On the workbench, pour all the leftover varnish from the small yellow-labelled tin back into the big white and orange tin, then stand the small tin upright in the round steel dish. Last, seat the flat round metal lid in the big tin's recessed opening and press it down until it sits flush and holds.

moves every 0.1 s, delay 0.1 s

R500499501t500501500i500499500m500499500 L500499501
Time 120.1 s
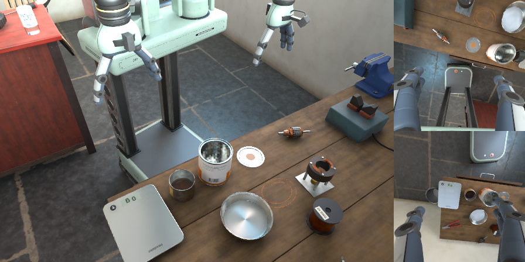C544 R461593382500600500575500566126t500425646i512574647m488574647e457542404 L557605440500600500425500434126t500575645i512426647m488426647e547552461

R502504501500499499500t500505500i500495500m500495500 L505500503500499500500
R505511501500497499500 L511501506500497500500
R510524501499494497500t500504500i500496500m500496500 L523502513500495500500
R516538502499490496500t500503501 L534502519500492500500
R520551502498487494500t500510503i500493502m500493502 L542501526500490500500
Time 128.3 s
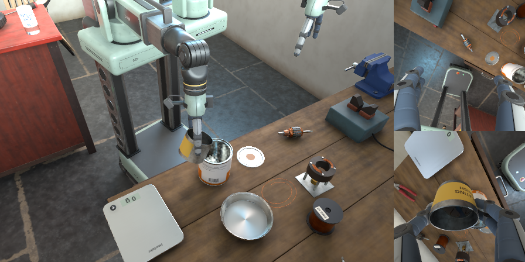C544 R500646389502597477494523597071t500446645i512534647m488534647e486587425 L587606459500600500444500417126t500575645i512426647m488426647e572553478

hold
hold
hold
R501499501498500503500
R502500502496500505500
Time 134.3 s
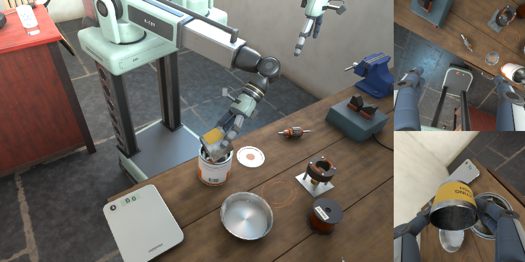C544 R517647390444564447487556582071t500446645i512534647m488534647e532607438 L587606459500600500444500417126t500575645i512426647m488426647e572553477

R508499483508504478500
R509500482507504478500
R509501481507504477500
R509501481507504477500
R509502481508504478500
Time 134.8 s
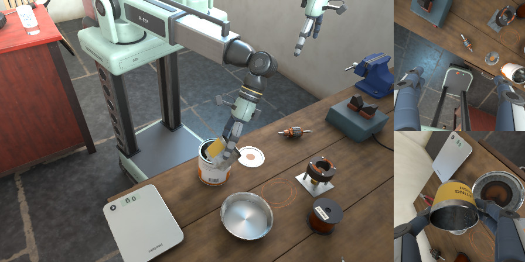C544 R521648383464582457508549587071t500446645i512534647m488534647e525596427 L587606459500600500444500417126t500575645i512426647m488426647e572553477

R509503481508504478500
R509504480508503478500
R509506480508503477500
R509507480507504477500
R509508481507504478500
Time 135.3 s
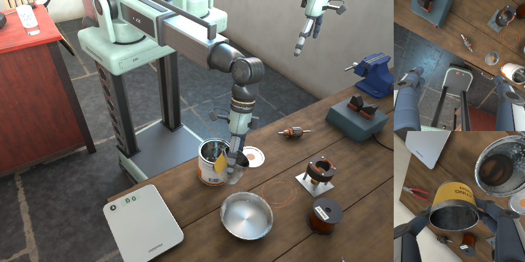C544 R526650374495595469529531590071t500446645i512534647m488534647e514592414 L587606459500600500444500417126t500575645i512426647m488426647e572553478

R509508482507504479500
R508508484507503480500
R506507487506503484500
R504505491504502488500
R502502495
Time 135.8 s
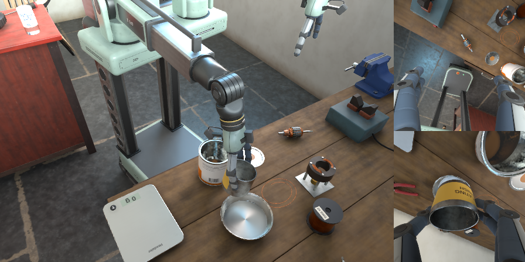C544 R530654367522595477541512590071t500446645i512534647m488534647e504595402 L587606459500600500444500417126t500575645i512426647m488426647e572553478

hold
R500499500500500499500
hold
hold
hold
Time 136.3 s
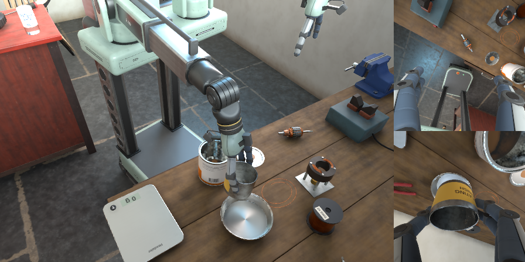C544 R530655366526594478542510590071t500446645i512534647m488534647e501596401 L587606459500600500444500417126t500575645i512426647m488426647e572553477

hold
hold
hold
hold
R501500499501501498500
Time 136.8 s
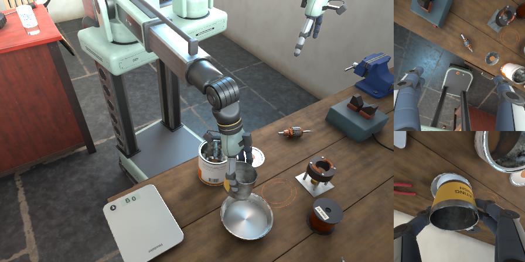C544 R530655366526594478542510590071t500446645i512534647m488534647e501596401 L587606459500600500444500417126t500575645i512426647m488426647e572553477

R502502496502501495500
R504507491503502491500
R507514485504502489500
R512527479503502491500
R515537475502501494500
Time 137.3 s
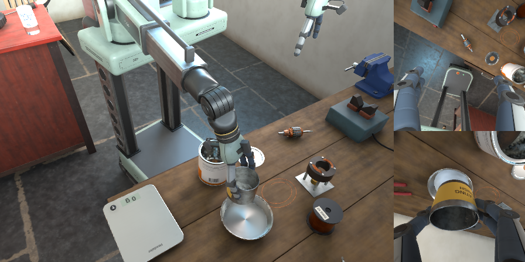C544 R532658362535592481545502590071t500446645i512534647m488534647e499600397 L587606459500600500444500417126t500575645i512426647m488426647e572553477

R513542479
R509540486
R504532494
R501523498
R500515500
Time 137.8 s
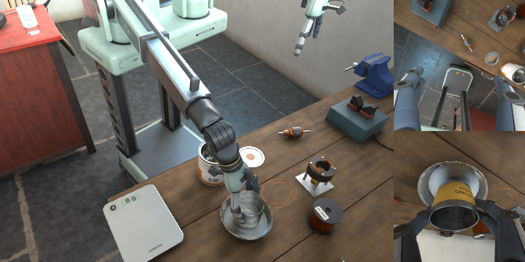C544 R536675355538591482545499589071t500446645i512534647m488534647e501615388 L587606459500600500444500417126t500575645i512426647m488426647e572553478

R500511500
R500506500
hold
R500500501
hold
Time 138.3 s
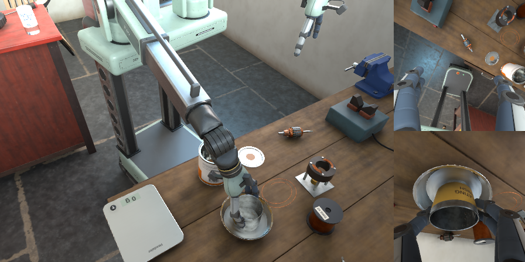C544 R536679355538591481545499589071t500446645i512534647m488534647e501619388 L587606459500600500444500417126t500575645i512426647m488426647e572553477

hold
hold
Rt500518500i500487498m500487498 L496504496500502500500t500495500i500505500m500505500
Rt500501500i500499500m500499500 L492510490501505500500
Rt500498500i500502500m500502500 L484520480501510500500t500495500i500505500m500505500
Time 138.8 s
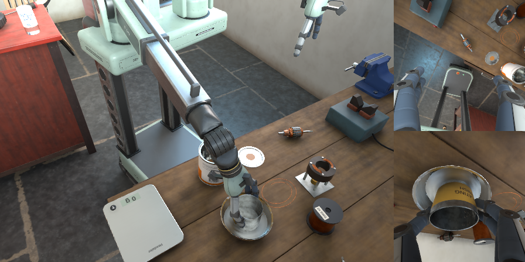C544 R536679355538591482545499589072t500445645i512534647m488534647e501619388 L587607458500600500443500418126t500572646i512429647m488429647e572553477

Rt500496500i500504500m500504500 L478529472501514501500t500496500i500504500m500504500
Rt500492500i500516500m500516500 L473537466501518501500t500496500i500504500m500504500
Rt500485499i500527499m500526499 L470541463502520501500
Rt500491500i500521499m500521499 L469543461501521501500t500499501
R500497500t500500501i500511499m500511499 L469545462501521501500t500492502i500507501m500507501
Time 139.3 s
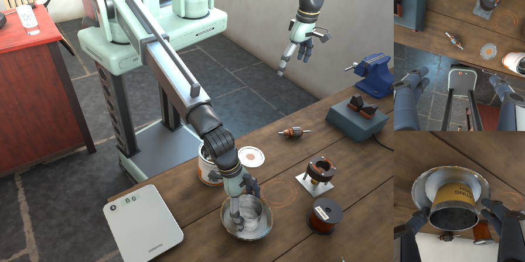C544 R536679355538591481545499589103t500433645i512553647m488554647e501619388 L576621446499600503425501433114t500566646i512435647m488435647e564564466

R499491501t500508501i500505499 L470546463501521501500t500499500i500502500m500502500
R497482502i500504499 L470547464500522501500t500494501i500505501m500505501
R492467501 L471548465500523501500t500504498i500497499m500497499
R486456499500501500500i500501500 L472549466500523501500
R473454492499504500500i500499500 L474550468499523500500
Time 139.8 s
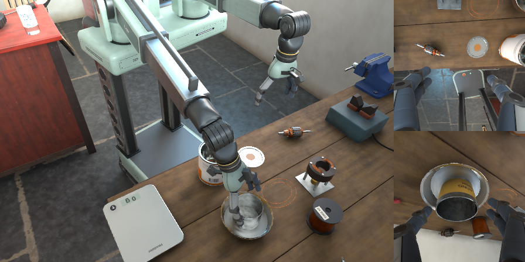C544 R535672355538591481545500589104t500439646i512560646m488559647e500614388 L562642430499600505408501462108t500563646i512438647m488438647e553581451

R460459483499507500500 L476550471498523500500
R449466476499509500500 L479550474498523500500
R446471473499509500500 L482550478498522500500i500499500m500499500
R444473471499510500500 L486548483497521499500
R444475471499510500500 L489544489497520499500
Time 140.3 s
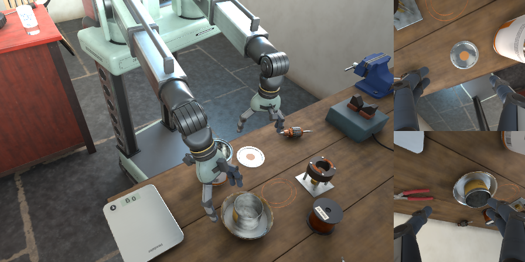C544 R516656347536590476555501584103t500439646i512560646m488559647e486600386 L552665418500600503400500495113t500566645i512436646m488436646e544600440

R446477471500510500500 L494534494497516499500
R450480474500509500500 L497524498498512499500
R461484479501507500500 L499513499
R473489485501505501500
R485493492
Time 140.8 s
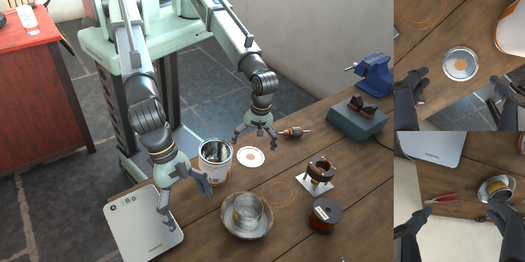C544 R495648337533590472565500576103t500439646i512560646m488559647e469593379 L550677416502600500401502515114t500566645i512435646m488435646e541612439

hold
hold
L500499501
hold
hold
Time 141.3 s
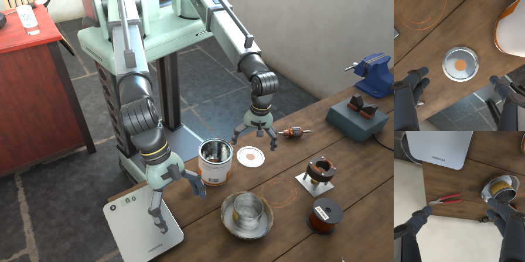C544 R491646335531591472566500575103t500439646i512560646m488559647e466591377 L550677416502600500401502515114t500566645i512435646m488435646e541613439

hold
hold
hold
hold
hold
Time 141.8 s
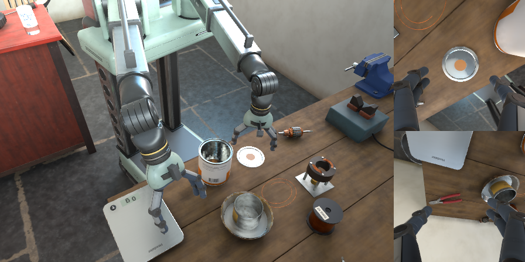C544 R491646335531591472566500575103t500439646i512560646m488559647e466591377 L550677416502600500401502515114t500566645i512435646m488435646e541613439

hold
hold
hold
hold
hold
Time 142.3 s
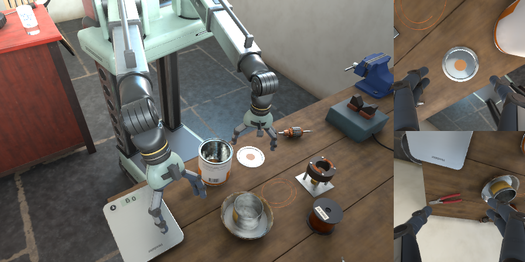C544 R491646335531591472566500575103t500439646i512560646m488559647e466591377 L550677416502600500401502515114t500566645i512435646m488435646e541613439

hold
hold
L501506500
L501513500
L501523499
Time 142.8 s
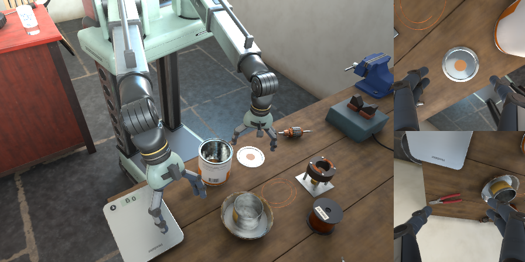C544 R491646335531591472566500575103t500439646i512560646m488559647e466591377 L550679415502600500401502515114t500566645i512435646m488435646e541613439

L501528499
L500526499
L500521499
L500515500
L500511500
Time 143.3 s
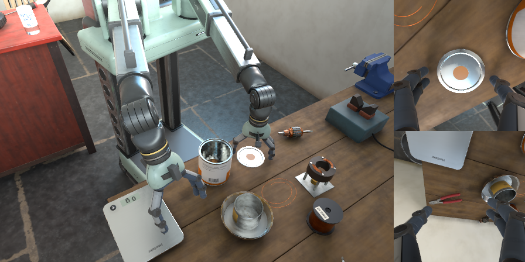C544 R491646335531591472566500575103t500439646i512560646m488559647e466591377 L550689415502600500401502515114t500566645i512435646m488435646e541622438

L500507501
Lt500499501
hold
hold
L500501501t500487500i500512500m500512500
